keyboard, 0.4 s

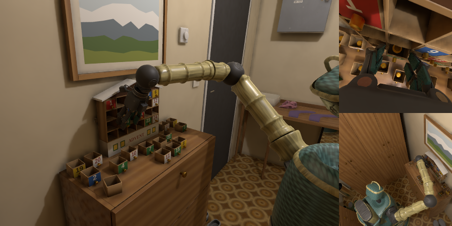R -168 315 822, -40 87 29, 59 0 81, 61. Camera 468, 1 32 95, 100 -3 0

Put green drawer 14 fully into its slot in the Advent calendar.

> d12 f5 s10
